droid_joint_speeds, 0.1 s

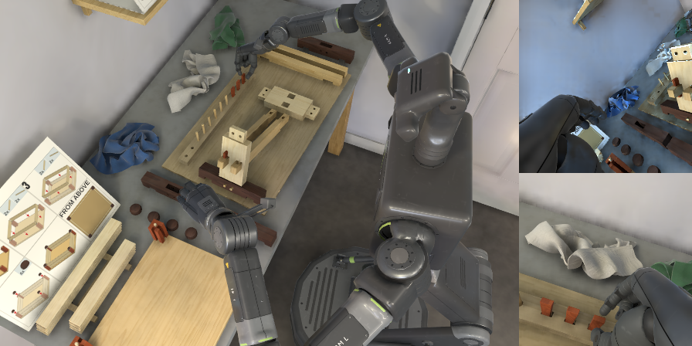R joints 95 68 -119 67 113 -26 15, 567 -516 66, 12 32 -94, 94 -35 0, 8, tips 15 30 124, 15 63 125, 6 43 74, -10 40 66, -21 39 59. L joints 73 59 -58 124 67 -55 26, 471 131 262, 27 -22 -94, -72 60 -34, 92, tips 15 7 124, 21 -100 125, 5 -100 125, -12 -101 122, -27 -99 105. Torso joints 288. Base. Camera 183 617 1223, 16 -53 -83, -97 -25 -3

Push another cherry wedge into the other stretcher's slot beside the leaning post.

[0.00, 0.00, 0.00, 0.00, 0.01, 0.00, -0.01, 0.93, 0.000, 0.021, 0.000, 0.005, -0.029, 0.003, 0.000, 0.000, 0.000, 0.000, 0.000, 0.000, 0.000, 0.000, 0.000, 0.00, 0.00, 0.00, 0.00, 0.00, 0.00, 0.00, 0.04, 0.000, 0.000, 0.000, 0.000, 0.000, 0.000, 0.000, 0.000, 0.000, 0.000, 0.000, 0.000, 0.000, 0.000, 0.000, 0.000, 0.000, 0.000, 0.00]
